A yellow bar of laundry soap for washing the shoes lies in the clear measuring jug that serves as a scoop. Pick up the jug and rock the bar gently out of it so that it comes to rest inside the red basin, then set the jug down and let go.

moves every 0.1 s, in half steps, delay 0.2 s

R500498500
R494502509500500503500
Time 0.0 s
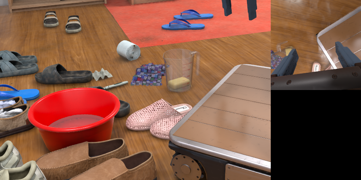C525 R588585573518598508559496420094e580532479

R486508525496502508500
R477514543494502512500
R467518560492504516500
R459524573489504520500
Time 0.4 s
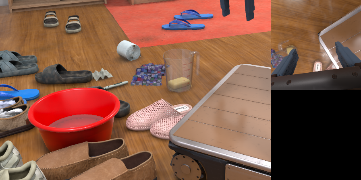C525 R586587578513599505559497419094e578534485

R456528583489504522500
R452532585487506524500
R451534586487506524500
R450536585489504522500
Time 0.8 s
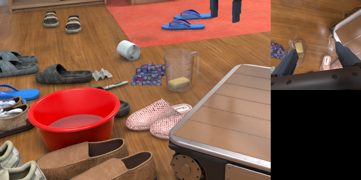C525 R575595596495600495555498417094e572537507

R450540582489504522486
R449548577489504522500
R450554572489506522476
R455556554489504520500
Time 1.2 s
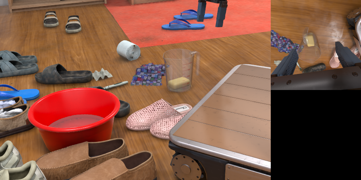C525 R566603612481597487553500415094e566535531

R462558537492504516500
R473552517494502512500
R482540505496502508500
R492524499498502504500
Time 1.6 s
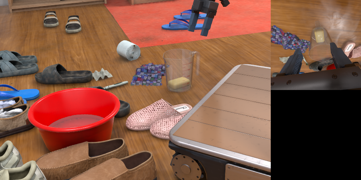C525 R557617620468593480551500414070e564529549

R497508500
hold
hold
hold
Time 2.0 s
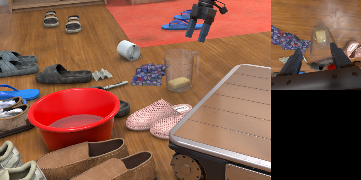C525 R556619620467592480550500414070e564528551

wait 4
R502512489500500503468
R501532477498500504500
R500552468498498504500
R499560467499500506500
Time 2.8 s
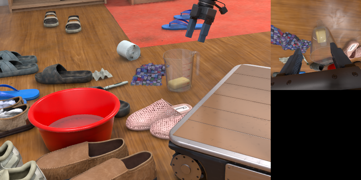C525 R557622618465592479551500414070e564528551

R496554471501506504500
R497540478500512503500
R501528480498518501500
R505520479498522501500
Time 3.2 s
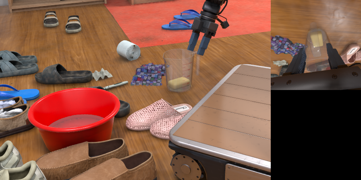C525 R556633612462590480549501413043e566527553

R507516478500524503500
R505516479500526503500
R503522476500524503500
R501530470497524502500
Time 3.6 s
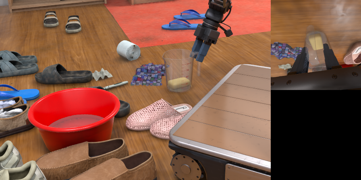C525 R557637609457589487531501405039e567529547

R499538464495522503500
R498528480498522504500
R501522484500518503500
R499518488500514503500
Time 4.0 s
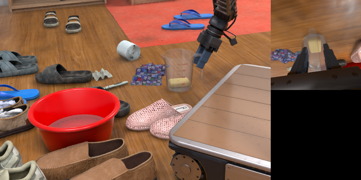C525 R557643604453588493517500401038e568531543

R500510493
hold
R500498500
R500498500500500500462
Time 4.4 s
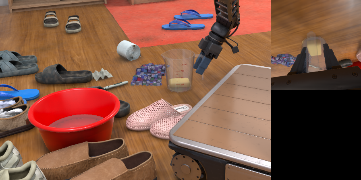C525 R557646602452587496508500400038e569531543

hold
hold
hold
hold
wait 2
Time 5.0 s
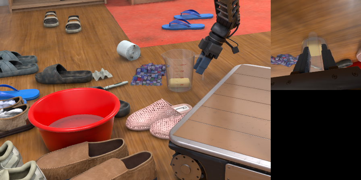C525 R557646602452587496508500400026e569531543

hold
hold
hold
R500498500501500502515
R500498500501500502507
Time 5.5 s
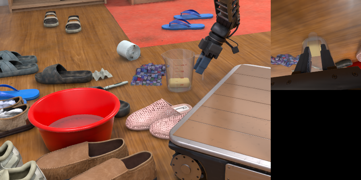C525 R557646602452587496508500400026e569531543

hold
hold
hold
hold
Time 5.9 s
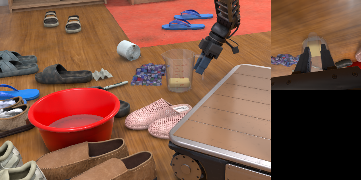C525 R557646602451587496508500400032e569531543

hold
hold
R498498501500502500500
R497498502500508500500
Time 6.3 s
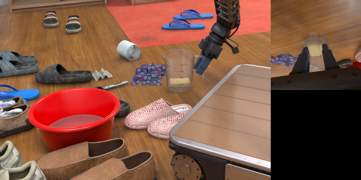C525 R557646602451587496508500400033e569531543

R495496503502512499500
R495496503502512499500
R496498501500510500500
hold
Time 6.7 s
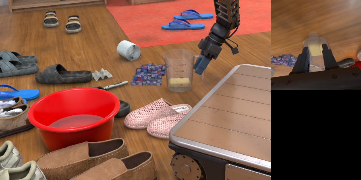C525 R556646602452587499502501400033e568532540

R500498500
hold
R500498500500500500467
hold
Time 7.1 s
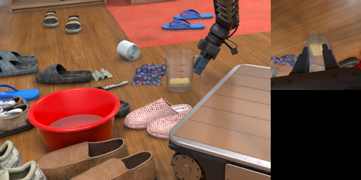C525 R556646602451587501499500400033e568532540

R500496500
hold
hold
hold
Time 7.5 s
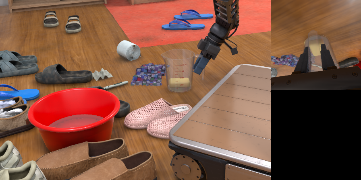C525 R556646602452587501499500400026e568532540

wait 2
R500476500
R498454497502498499500
R491432491502490496500
R484418487501482492500
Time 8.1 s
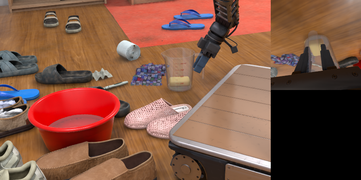C525 R556642602453588501499500400026e567534534

R477418482501474487500
R475426478501468484500
R471438476503466483500
R470444475506466484500
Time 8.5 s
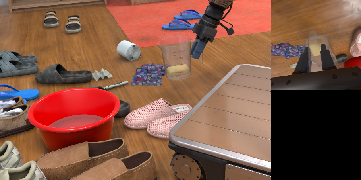C525 R552626599462592494517500402026e568536520

R467448474506466484500
R464452474506468484500
R460456472507468485500
R458458471510466486500
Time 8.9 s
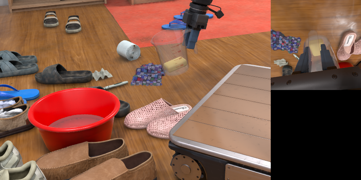C525 R544615592479597490544500410026e569537513

R455460471510466486500
R452460470510466486500
R450464467511466488500
R447466466512466486500
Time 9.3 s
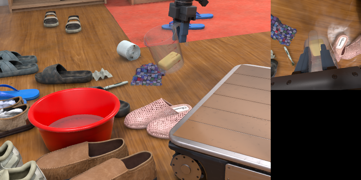C525 R536608587491599493563500422026e571537508

R446468465514466488500
R441468465515466490500
R437470463515468490500
R436472462515468490500
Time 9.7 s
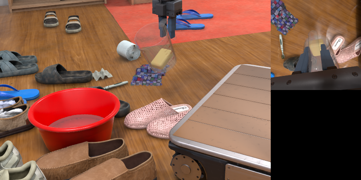C525 R523601579502600505582501443026e573537504

R433472461516466491500
R431474461517466493500
R428476460517466496500
R427478459517466496500
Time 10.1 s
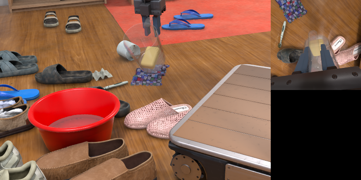C525 R510597572507598517592500462026e574537503

R423480457517466496500
R423482457518466497500
R422482455518466497500
R419484454517466500500
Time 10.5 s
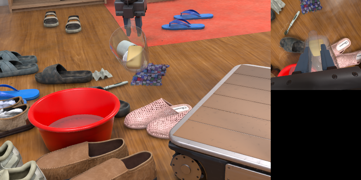C525 R494594563504595531599500486026e572537504

R415486452518466502500
R417488451518466502500
R414486451518466502500
R413488449518466505500
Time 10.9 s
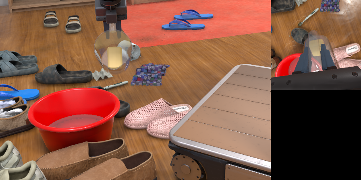C525 R477591553495590544599500511026e567537506

R410492449517466507500
R411494447516466506500
R409494447517466507500
R410494449517466507500
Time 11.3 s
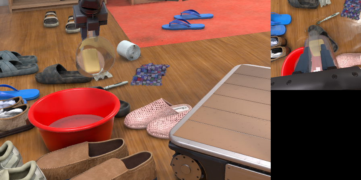C525 R458591543480583552594500535026e559537508

R419496452516468508500
R431496458511472509500
R447498466507480507500
R462496478505486504500
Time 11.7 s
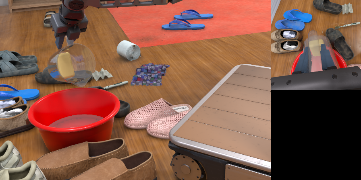C525 R441591533463575555583500556026e551536509

R482496488504492502500
hold
hold
hold
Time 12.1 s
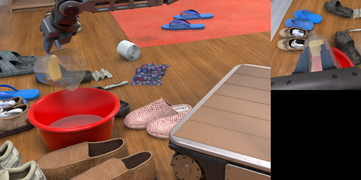C525 R436591530458573554579500561026e548535510

hold
hold
R501492502
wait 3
R504502492506496505500
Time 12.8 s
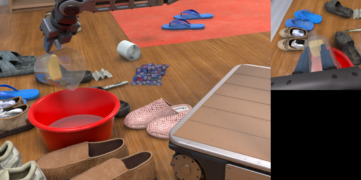C525 R436591530458573554579500561026e548535510

R511512485511494509500
R519522479516490513500
R522528475519486516500
R524532471520484518500
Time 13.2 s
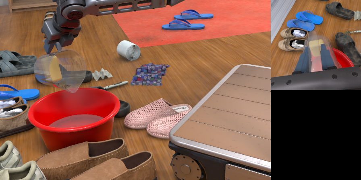C525 R437593528454568557577500563026e552536508

R525532470521484519500
R525532473519482521500
R523530474518482519500
R523526477517484517500
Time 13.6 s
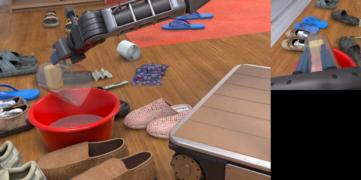C525 R442600522438552559570500572026e560537506

R522522479515486518500
R523522481514484520500
R522520482514484520500
R520516486513486518500
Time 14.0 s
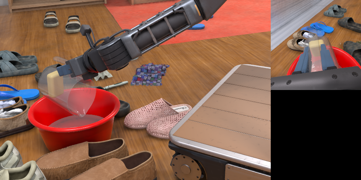C525 R446607518425535556560500580026e563537505

R518512487513488518500
R517510490513488518500
R518508487511488519500
R517506490510488517500
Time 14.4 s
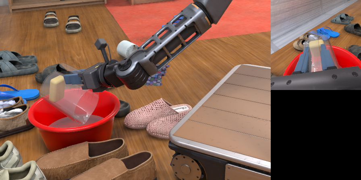C525 R451611515416520551552500586026e561537505

R516504491509488516500
R514504495508490514500
R509500496506494513500
R503498500502496506500
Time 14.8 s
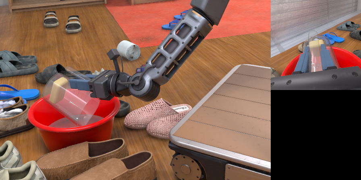C525 R455613513410505543543500590026e556536505

R497496502499498498500
R493494505497500492500
R489490505495502489500
R489492508494502487500
